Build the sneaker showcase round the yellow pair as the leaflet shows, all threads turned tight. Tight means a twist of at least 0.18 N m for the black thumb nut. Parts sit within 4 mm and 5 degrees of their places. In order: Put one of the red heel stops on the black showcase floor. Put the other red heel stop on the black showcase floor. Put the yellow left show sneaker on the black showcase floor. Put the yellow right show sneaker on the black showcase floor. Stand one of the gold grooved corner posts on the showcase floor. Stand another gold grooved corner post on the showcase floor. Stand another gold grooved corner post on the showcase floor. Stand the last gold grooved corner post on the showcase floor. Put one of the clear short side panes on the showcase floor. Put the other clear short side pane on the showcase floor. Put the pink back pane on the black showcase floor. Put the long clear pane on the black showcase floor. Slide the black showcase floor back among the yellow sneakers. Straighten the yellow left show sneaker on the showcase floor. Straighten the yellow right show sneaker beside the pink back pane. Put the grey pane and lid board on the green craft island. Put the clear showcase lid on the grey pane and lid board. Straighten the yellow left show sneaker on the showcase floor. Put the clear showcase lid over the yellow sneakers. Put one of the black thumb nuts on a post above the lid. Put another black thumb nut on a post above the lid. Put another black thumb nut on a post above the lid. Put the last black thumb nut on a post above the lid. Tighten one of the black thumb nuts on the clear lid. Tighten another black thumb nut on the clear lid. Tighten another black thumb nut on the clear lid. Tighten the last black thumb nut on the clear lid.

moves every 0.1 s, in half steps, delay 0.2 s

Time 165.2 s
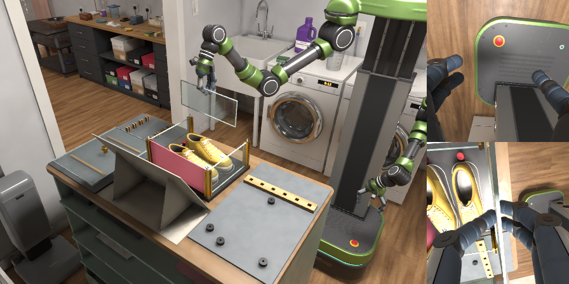C533 R496644570506599512562487577000t500492645i512507646m488507646e561646596 L698788548500600500419500559084t500551645i512451647m488450646e757683590

hold
hold
hold
hold
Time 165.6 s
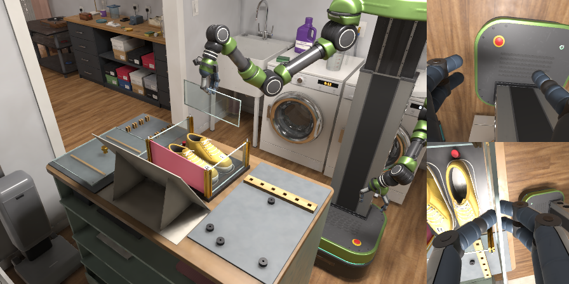C533 R498645571506599512562487577000t500492645i512507646m488507646e565646598 L700788549501600500419500559084t500551645i512451647m488450646e761683592

hold
hold
hold
hold
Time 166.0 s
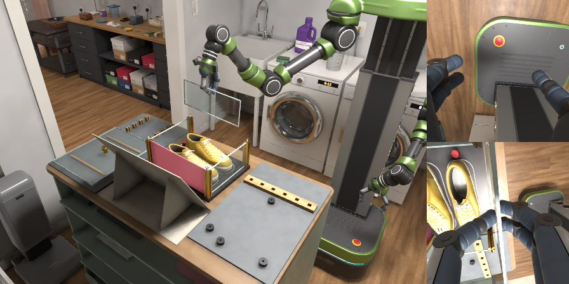C533 R498644571506599512562487577000t500492645i512507646m488507646e565646598 L700788549500600500419500559084t500551645i512451647m488450646e761683592

hold
hold
hold
R498502487500502502500
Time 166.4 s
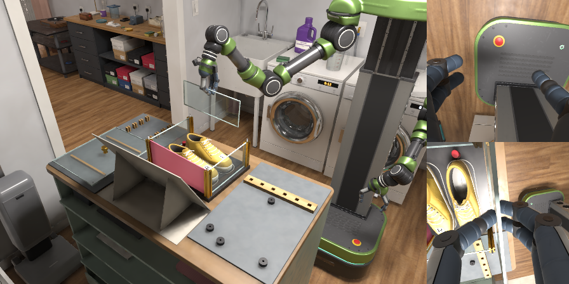C533 R498644571506599512562487577000t500492645i512507646m488507646e565646598 L700788549501600500419500559084t500551645i512451647m488450646e761683592

R495510473500504502500
R509512445500506502500
R531510429502504500500
R553500437502500500500
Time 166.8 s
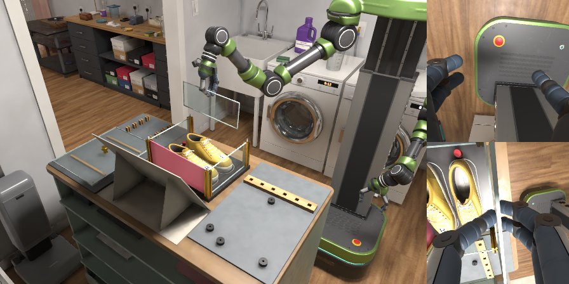C533 R497645569506599512563487577000t500492645i512507646m488507646e565646597 L700788549501600500419500559084t500551645i512451647m488450646e761683592

R563496462502498500500
R545508489
R520524500
R503524505
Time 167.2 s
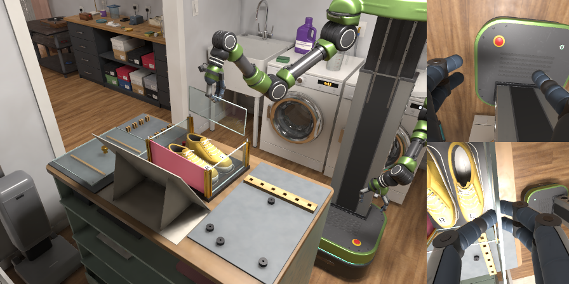C533 R504647559506599513564487576000t500492645i512507646m488507646e569648591 L700788549501600500419500559084t500551645i512451647m488450646e761683592

R498512502
Rt500523487i500477488m500476487
hold
hold
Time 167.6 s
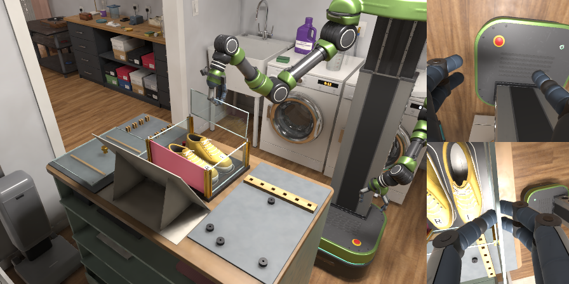C533 R506650559506599513564487576000t500492645i512507646m488507646e571652591 L700788549501600500419500559084t500551645i512451647m488450646e761683592

hold
hold
R504498503
R503502505
R503506505
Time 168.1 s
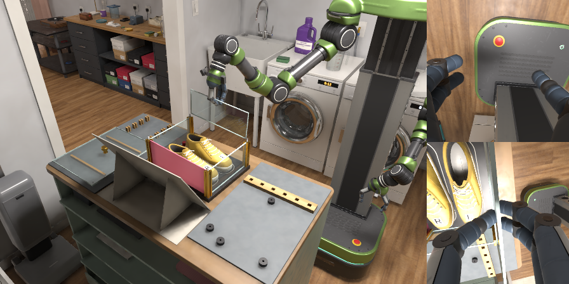C533 R506651559506599513564487576000t500492645i512507646m488507646e571652591 L700788549501600500419500559084t500551645i512451647m488450646e761683592

R502510502
R502514502
R502514500
R504512499
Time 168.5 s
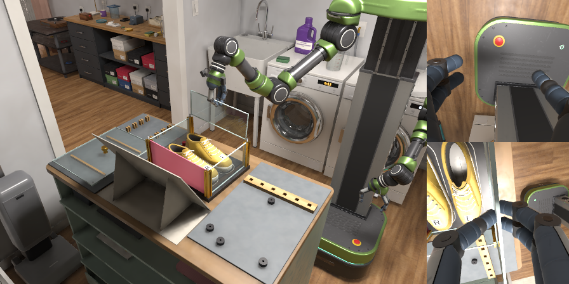C533 R506652559506599513564486576000t500492645i512507646m488507646e572653592 L700788549501600500419500559084t500551645i512451647m488450646e761683592

R507506497
R507506497
R506508499
R504512499
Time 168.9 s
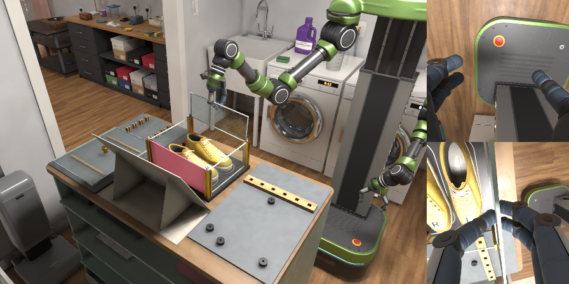C533 R506655559506599513564486576000t500492645i512507646m488507646e573654592 L700788549501600500419500559084t500551645i512451647m488450646e761683592

R502514500
R499510504496498497500
R494508509495498493500
R496502507495500493500
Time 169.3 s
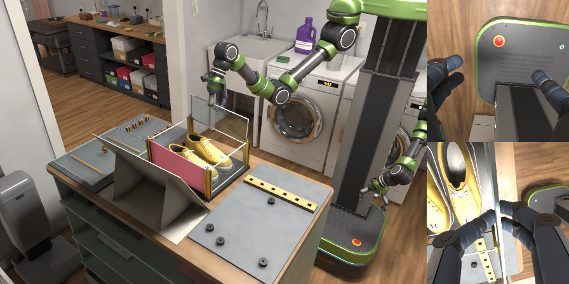C533 R506658559506599513564486576000t500492645i512507646m488507646e574656592 L700788549501600500419500559084t500551645i512451647m488450646e761683592

hold
R502496500498500500500
hold
hold
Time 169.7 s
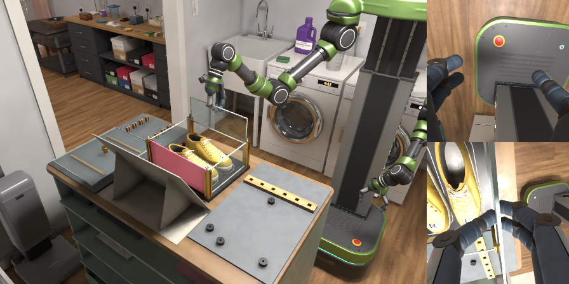C533 R505659560510599510563486576000t500492645i512507646m488507646e573655594 L700788549501600500419500559084t500551645i512451647m488450646e761683592

R504508501
R504524501
R504550501
R502570500
R502584500
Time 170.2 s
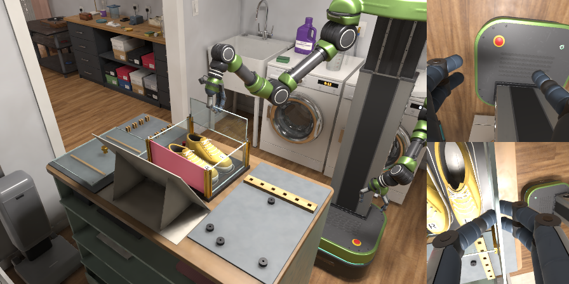C533 R505661560509599510563486577000t500492645i512507646m488507646e573656594 L700788549501600500419500559084t500551645i512451647m488450646e761683592

R502586500
R504580501
R504568501
R504550501
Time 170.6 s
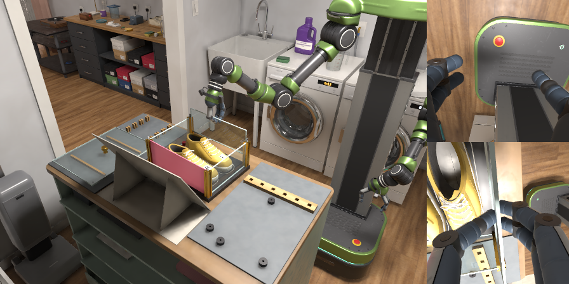C533 R505675560510599510563486577000t500492645i512507646m488506646e578662596 L700788549501600500419500559084t500551645i512451647m488450646e761683592

R504532501
R504516501
hold
R502500500
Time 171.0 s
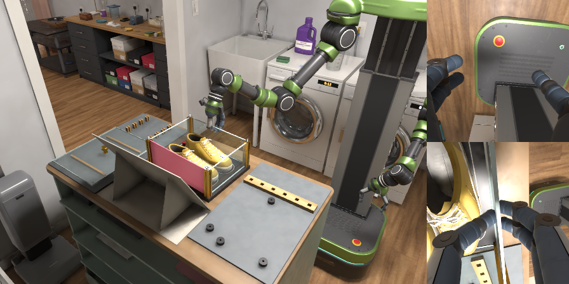C533 R505685560510599510563486577000t500492645i512507646m488506646e582666598 L700788549501600500419500559084t500551645i512451647m488450646e761683592

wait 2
Rt500512494i500488494m500487494
R502498500t500499500i500499500m500499500
Rt500499500i500501500m500501500
Rt500498500i500503500m500503500
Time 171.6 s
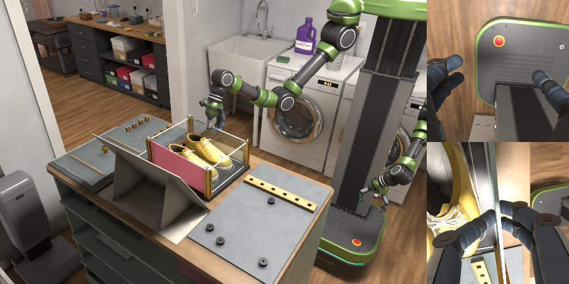C533 R505686560509599510563486577000t500492645i512507646m488507646e582667598 L700788549500600500419500559084t500551645i512451647m488450646e761683592

R504498501t500497500i500504500m500504500
R504494501t500492500i500509500m500509500
R502484500t500484500i500516500m500516500
R502472500t500478500i500522500m500522500
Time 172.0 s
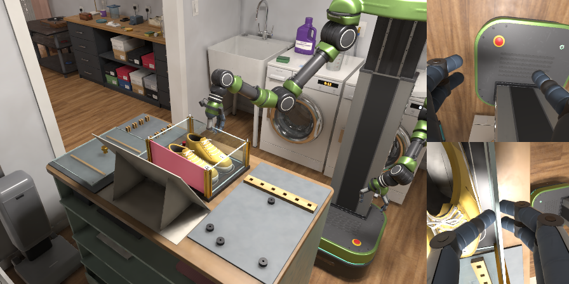C533 R505686560509599510563486577004t500488645i512510646m488510647e582667598 L700788549501600500419500559084t500551645i512451647m488450646e761683592

R501452504t500484500
R504440501
R509456475505498497500t500497500
R520482441509494494500
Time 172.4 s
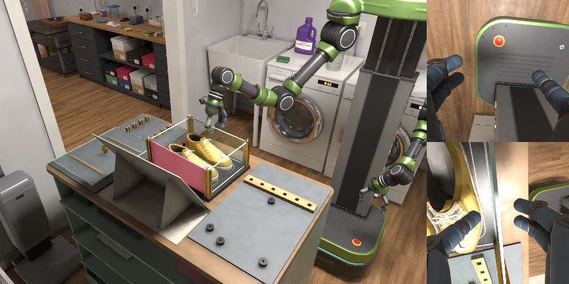C533 R505682560509599510563486577045t500468645i512530647m488530647e581665597 L700788549501600500419500559084t500551645i512451647m488450646e761683592

R535500407514488491500
R542500390516484491500
R544502391514484491500
R540506404512486492500
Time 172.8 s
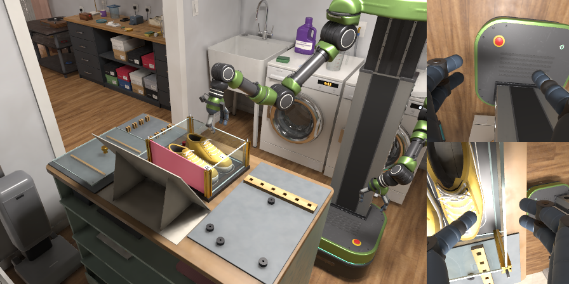C533 R507677554511598513561482577051t500465645i512534647m488534647e579661591 L700788549501600500419500559084t500551645i512451647m488450646e761683592

R529508428509490494500
R520504453507494495500
R511500478
hold
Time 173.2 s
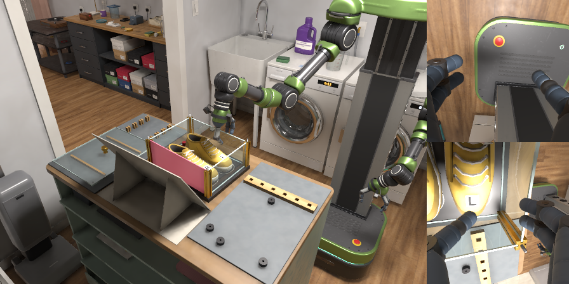C533 R514678534516596524551471581052t500465645i512534647m488534647e579654580 L700788549501600500419500559084t500551645i512451647m488450646e761683592

hold
R502498500
hold
B500499500
B502492500
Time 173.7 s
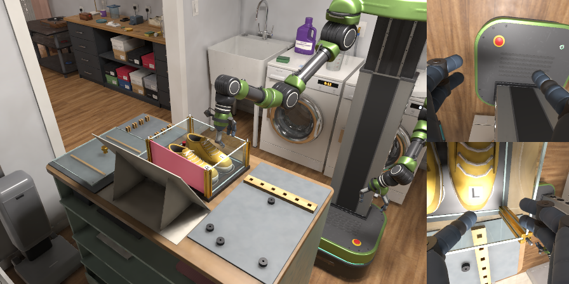C533 R515679531517595526550469581052t500465645i512534647m488534647e579652578 L700788549500600500419500559084t500551645i512451647m488450646e761683592

B505479500
B508464500
B510453500
B511447500
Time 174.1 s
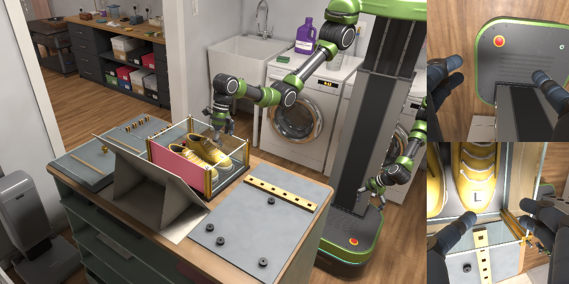C533 R511678532516595526550469581052t500465645i512534647m488534647e576652579 L696788551500600500419500558084t500551645i512451647m488450646e757683594

B511446500
B511450500
B509459500
B506472500
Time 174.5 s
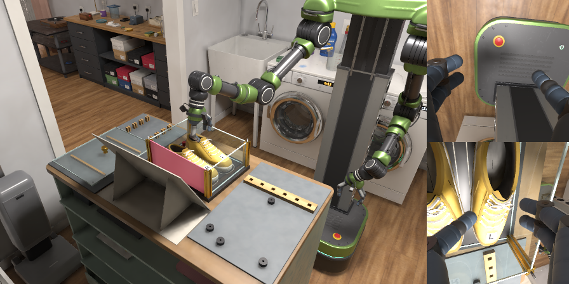C533 R487679543517595526550469581052t500465645i512534647m488534647e555652588 L673788561501600500419501558084t500551645i512451647m488450646e737683603

B503487500
hold
B500500500
B500499500
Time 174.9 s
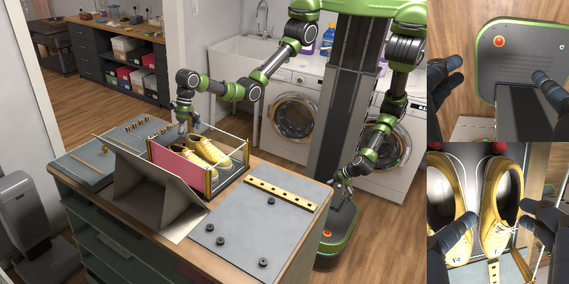C533 R478679547517595526550469581052t500465645i512534647m488534647e543652594 L663788565501600500419501559084t500551645i512451647m488450646e724683609

B501497500
B501495500
B501493500
B501493500
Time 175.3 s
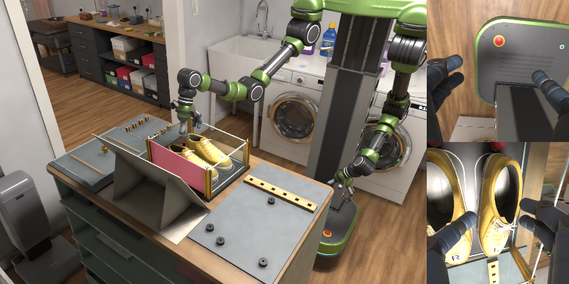C533 R479678547516595526550469581052t500465645i512534647m488534647e543652594 L664788565500600500419500559084t500551645i512451647m488450646e724683608

B502493500
B502493500
B502492500
B502492500
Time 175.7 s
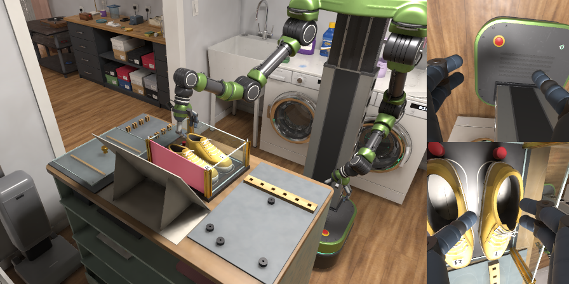C533 R475678548517595526550469581052t500465645i512534647m488534647e540652595 L660788567500600500419500559084t500551645i512451647m488450646e721683609

B502491500
B502490500
B502490500
B502490500
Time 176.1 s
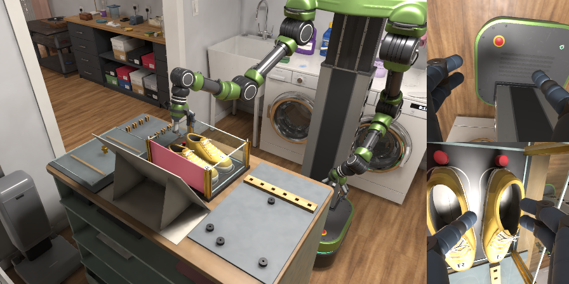C533 R472679549517595526550469581052t500465645i512534647m488534647e536652596 L657788568500600500419500559084t500551645i512451647m488450646e718683611

B502489500
B502489500
B502490500
B502490500
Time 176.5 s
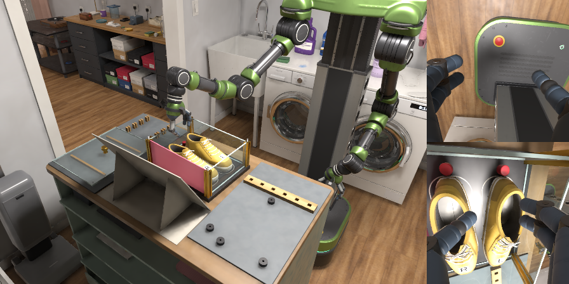C533 R468679551517595526550469581052t500465645i512534647m488534647e532652598 L653788570500600500419500559084t500551645i512451647m488450646e714683613

R504498501 B503490500
B503490500
B502491500
B501492500
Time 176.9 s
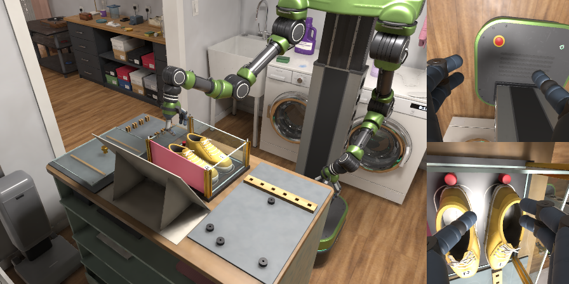C533 R463679554517595526550469581052t500465645i512534647m488534647e528652600 L648788572500600500419500559084t500551645i512451647m488450646e709683615

B501492500
B502493500
B502494500
B501495500
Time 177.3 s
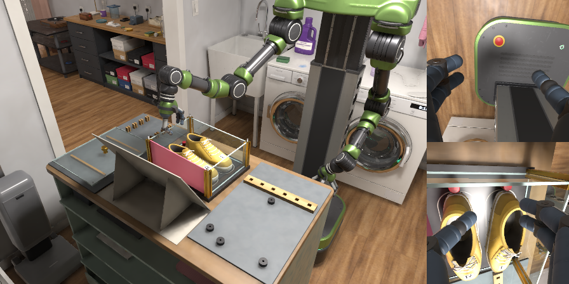C533 R460679555517595526550469581052t500465645i512534647m488534647e524652602 L645788574500600500419500559084t500551645i512451647m488450646e706683616

B501495500
B501496500
B501497500
hold
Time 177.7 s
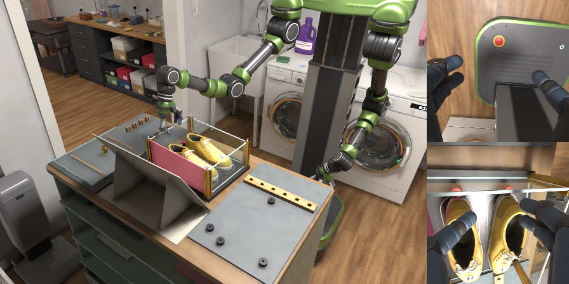C533 R457679556517595526550469581052t500465645i512534647m488534647e522652603 L643788574501600500419500559084t500551645i512451647m488450646e704683617

hold
hold
B500499500
hold
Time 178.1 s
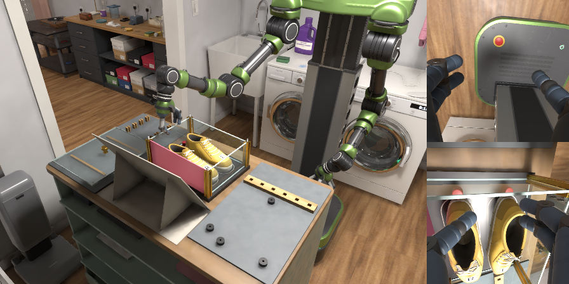C533 R457679556517595526550469581052t500465645i512534647m488534647e521652603 L642788575501600500419500559084t500551645i512451647m488450646e703683617

B500499500
B500498500
hold
B501498500
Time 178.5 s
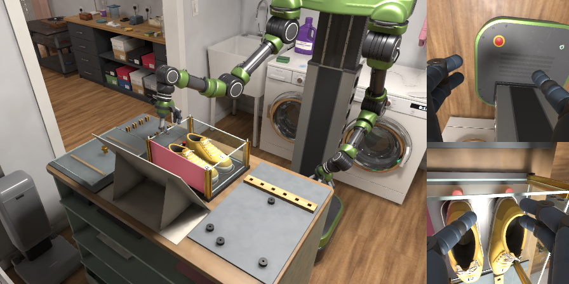C533 R457679556517595526550469581052t500465645i512534647m488534647e521652603 L642788575501600500419500559084t500551645i512451647m488450646e703683618

B501497500
B501497500
B500497500
B501496500
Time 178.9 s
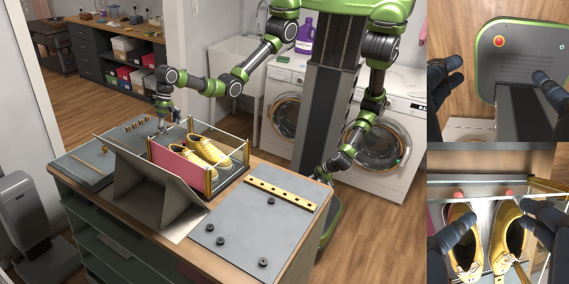C533 R456679557517595526550469581052t500465645i512534647m488534647e520652604 L641788575500600500419500559084t500551645i512451647m488450646e702683618

B501496500
B501496500
B501496500
B501496500
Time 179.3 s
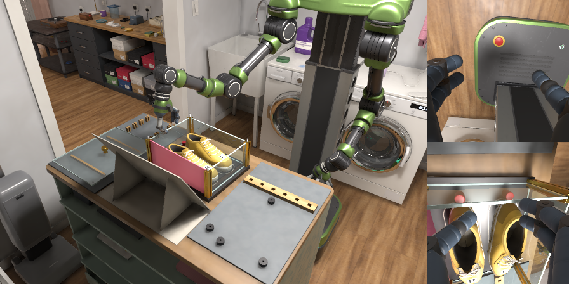C533 R454679557517595526550469581052t500465645i512534647m488534647e519652604 L639788576500600500419500559084t500551645i512451647m488450646e700683619

B501496500
B501495500
B501495500
B501495500
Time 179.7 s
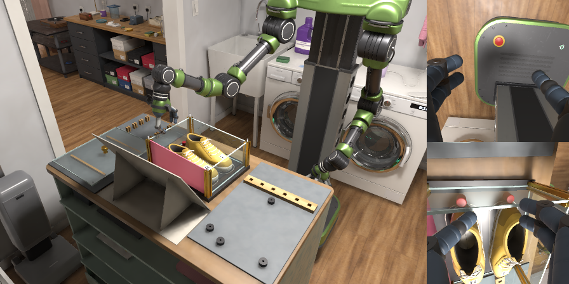C533 R452679558517595526550469581052t500465645i512534647m488534647e517652605 L637788576500600500419500559084t500551645i512451647m488450646e698683619

B501495500
B501494500
B501494500
B501495500
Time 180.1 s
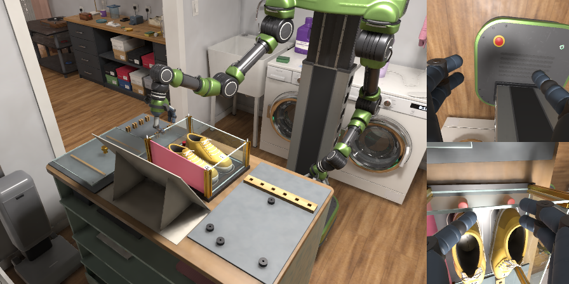C533 R450679559517595526550469581052t500465645i512534647m488534647e515652606 L635788577500600500419500559084t500551645i512451647m488450646e696683620

B501495500
B501495500
B501495500
B501495500
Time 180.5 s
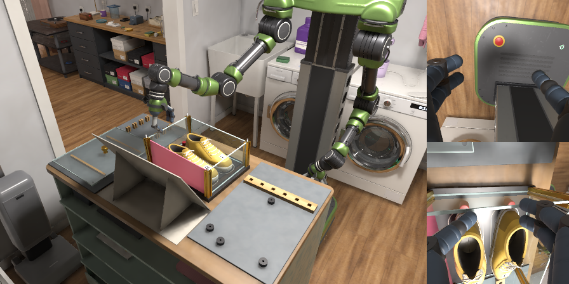C533 R449679560517595526550469581051t500465645i512534647m488534647e513652607 L633788578500600500419500558084t500551645i512451647m488450646e694683621

B501494499
Rt500498500 B501494499
B501495499
B501495499
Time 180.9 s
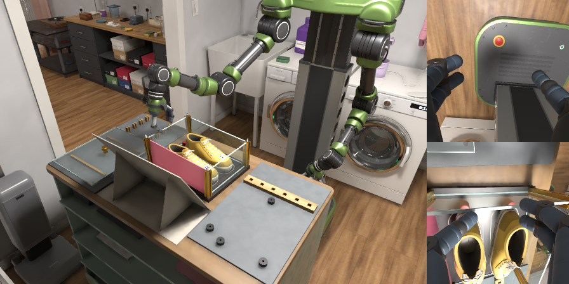C533 R448679560517595526549469582051t500466645i512534647m488534647e511653607 L632788579500600500419500558084t500551645i512451647m488450646e692683622

Rt500497501 B501495499
B501496500
Rt500497501 B501496500
Rt500496500 B501496500
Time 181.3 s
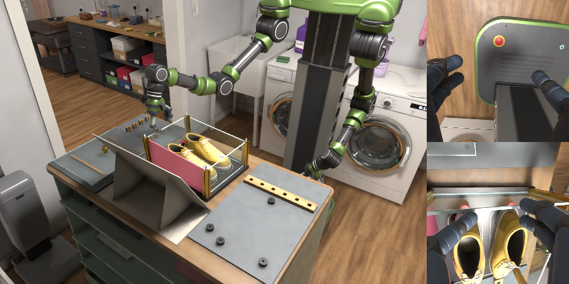C533 R446678560518595526548469582051t500466645i512534647m488534647e509652608 L630788580500600500419500558084t500551645i512451647m488450646e690683623

B501496499
B501497500
Rt500495500 B501497500
B501497500
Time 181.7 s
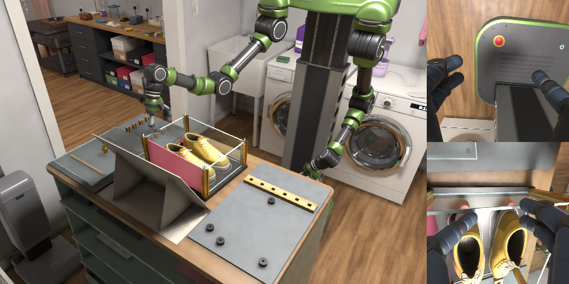C533 R445678561518595526548469582051t500466645i512534647m488534647e507652609 L628788581500600500419500559084t500551645i512451647m488450646e689683624

hold
B500498500
hold
B500498500
